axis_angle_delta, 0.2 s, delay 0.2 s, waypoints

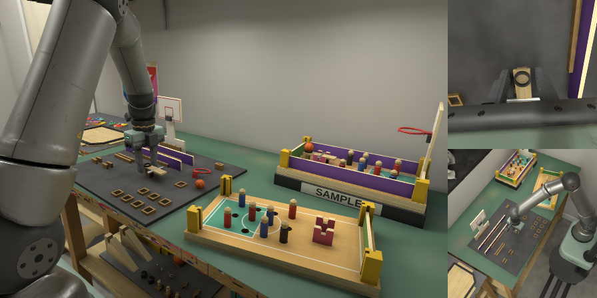R 453 256 887, 0 0 -100, 100 -6 0, 38. Base. Camera -36 -403 1221, 76 56 -33, 60 -80 1

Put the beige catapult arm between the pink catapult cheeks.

position: 0.0 0.0 0.6; rotation: -0.85 -0.52 -0.04 0.5; gripper: 0.0
